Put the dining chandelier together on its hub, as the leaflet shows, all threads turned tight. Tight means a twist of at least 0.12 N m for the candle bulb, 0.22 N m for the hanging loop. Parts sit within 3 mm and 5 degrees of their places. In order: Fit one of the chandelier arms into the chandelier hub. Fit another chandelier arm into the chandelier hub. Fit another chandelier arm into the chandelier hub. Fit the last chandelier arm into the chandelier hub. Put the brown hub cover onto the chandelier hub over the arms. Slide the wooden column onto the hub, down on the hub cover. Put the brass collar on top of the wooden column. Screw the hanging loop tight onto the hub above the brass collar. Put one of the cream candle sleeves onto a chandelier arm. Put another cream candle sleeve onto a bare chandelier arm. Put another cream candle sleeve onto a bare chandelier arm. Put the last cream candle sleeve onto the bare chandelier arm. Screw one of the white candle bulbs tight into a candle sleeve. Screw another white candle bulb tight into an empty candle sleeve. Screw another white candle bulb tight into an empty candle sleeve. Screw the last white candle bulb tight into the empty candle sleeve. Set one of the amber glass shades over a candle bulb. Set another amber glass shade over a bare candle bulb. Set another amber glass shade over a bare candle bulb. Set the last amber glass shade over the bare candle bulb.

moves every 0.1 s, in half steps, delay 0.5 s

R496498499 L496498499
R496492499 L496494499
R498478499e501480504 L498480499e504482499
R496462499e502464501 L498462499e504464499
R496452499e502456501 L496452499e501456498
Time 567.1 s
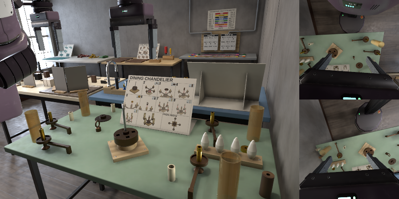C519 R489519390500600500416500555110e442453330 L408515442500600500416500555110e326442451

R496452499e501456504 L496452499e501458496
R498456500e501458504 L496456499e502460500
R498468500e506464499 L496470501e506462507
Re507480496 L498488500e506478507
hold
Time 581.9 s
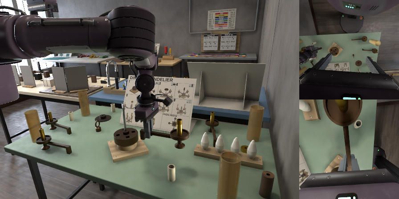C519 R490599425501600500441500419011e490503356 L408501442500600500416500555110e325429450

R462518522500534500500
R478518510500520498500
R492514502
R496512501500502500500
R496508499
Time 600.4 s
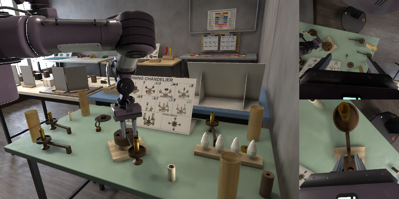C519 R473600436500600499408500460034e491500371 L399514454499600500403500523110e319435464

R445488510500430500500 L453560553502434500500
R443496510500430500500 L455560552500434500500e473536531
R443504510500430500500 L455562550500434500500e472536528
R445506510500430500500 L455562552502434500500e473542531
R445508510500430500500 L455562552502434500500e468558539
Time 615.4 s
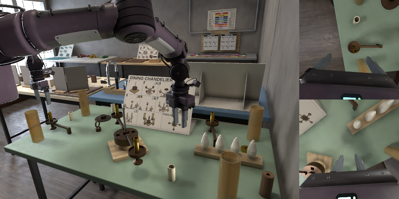C519 R526593430500600500562500422034e490494371 L345592520500600500580500440110e283492492

B501497502
B505489506
B511477513
B517465519
B522455524
B525448527
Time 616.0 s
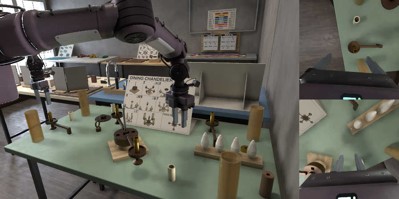C519 R526593431500600500562500422034e491494371 L345592520500600500580500440110e283492492

B527445530
B527445530
B526448529
B523453527
B520460523
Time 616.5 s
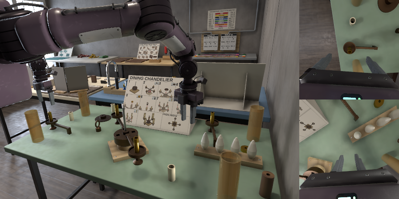C519 R541593439500600500567500426034e513494379 L354592516500600500584500445110e297492483

B515469517
R495496497 B509480510
hold
hold
hold
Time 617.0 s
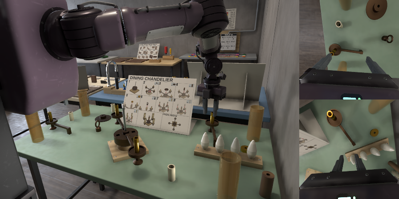C519 R566593456500600500575500434034e543494392 L372592512500600500589500455110e317492473

hold
hold
hold
hold
hold
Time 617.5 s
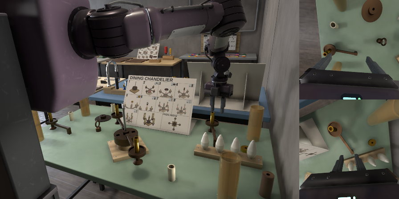C519 R571592460500600500577500436034e548494394 L376592511500600500590500457110e320493471

hold
hold
L497502495500490500460
L498506490500476500460
L497506486500466500460
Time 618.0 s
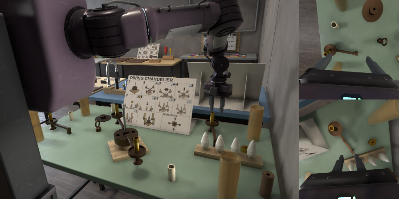C519 R571593460500600500577500436034e548494394 L376592511500600500590500457110e321492471

L496506484500458500500
L496508483500448500500
L494510483500442500460
L494510483500440500460
L496510483500438500460
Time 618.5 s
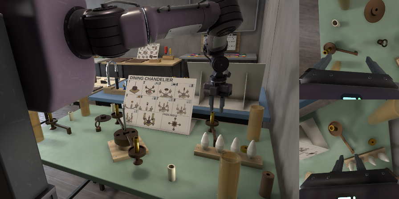C519 R571593460500600500577500436034e548494394 L376593510500600500595500468110e320493471

L496512484500438500464e500502500
L495514487500438500500e500502502
L497514488500438500500e500504502
L497516488500440500500
L498514492500448500500
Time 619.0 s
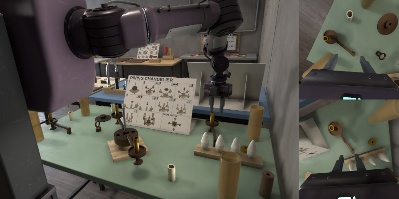C519 R571593460500600500577500436034e548494394 L374596505500600500597500525058e318496469

L499512494500456500500
L497512497502464500500e500514502
L497512497502474500500
L498506499500486500500
L500500500
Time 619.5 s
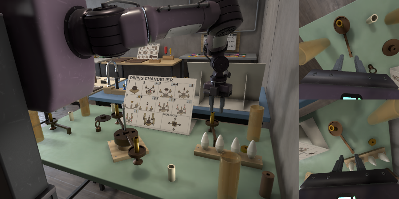C519 R571593460500600500577500436034e548494394 L374600503500600500572500570034e317498468

hold
hold
L500514498
L502530500
L500546500
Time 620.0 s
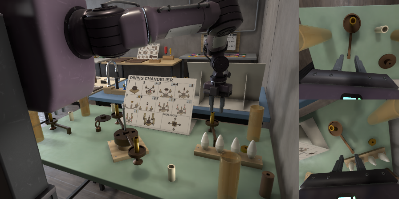C519 R571593460500600500577500436034e548494394 L374603503500600500552500585034e317500468

L500556500
L500564498
L500564498
L497556497e517532512
L497544497e512528507
